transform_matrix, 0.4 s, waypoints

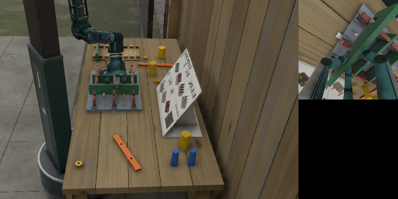R 118 -335 133, 3 5 -100, 42 90 6, 28, tips 0 -10 152, 29 17 152, -20 12 152. Base. Camera -591 -1558 1054, 49 65 -58, 82 -58 5
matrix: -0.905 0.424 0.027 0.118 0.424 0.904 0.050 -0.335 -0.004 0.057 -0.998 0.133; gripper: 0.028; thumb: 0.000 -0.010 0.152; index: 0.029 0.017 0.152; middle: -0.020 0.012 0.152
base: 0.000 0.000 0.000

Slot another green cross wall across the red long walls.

matrix: -0.905 0.424 0.027 0.118 0.425 0.904 0.051 -0.335 -0.003 0.058 -0.998 0.107; gripper: 0.013; thumb: 0.000 0.007 0.143; index: 0.022 0.013 0.150; middle: -0.012 0.007 0.149
